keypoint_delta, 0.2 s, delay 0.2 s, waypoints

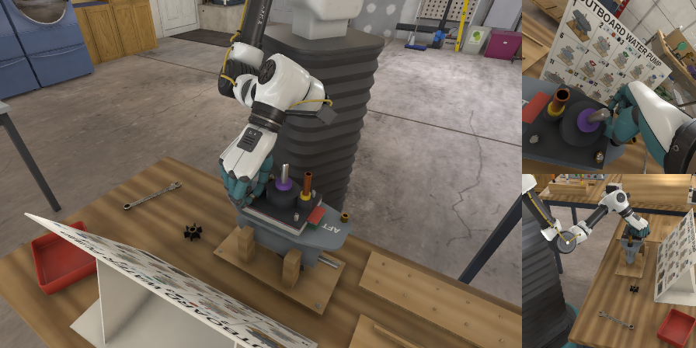R -14 370 401, 0 100 0, -61 0 -79, 3, tips 17 34 107, 18 59 108, 6 44 74, -10 40 66, -22 39 60. Base. Camera 562, 1 61 79, 100 -1 0

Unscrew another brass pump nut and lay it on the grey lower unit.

R499501499495499500504499505t501506495i502492495m500500498r500500498l501500498 B500500500
